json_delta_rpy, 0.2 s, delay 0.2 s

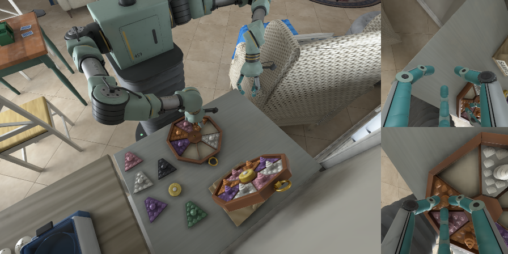R 401 74 45, -13 23 -96, 43 -86 -26, 21, tips 0 -19 147, 15 9 146, -16 9 146. L 455 348 134, 36 -10 -93, 90 -24 38, 46, tips 0 31 146, 27 -16 147, -27 -16 147. Base. Camera 792 -199 763, -45 26 -85, 55 83 -3

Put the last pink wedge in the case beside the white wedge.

{"right": {"position": {"x": -1.6, "y": -35.4, "z": 7.2}, "rotation": {"roll": -0.1, "pitch": 0.0, "yaw": -9.0}, "grip": 0.32, "thumb": {"thumb_x": 0.0, "thumb_y": -1.4, "thumb_z": 0.1}, "index": {"index_x": 1.0, "index_y": 0.8, "index_z": 1.1}}}
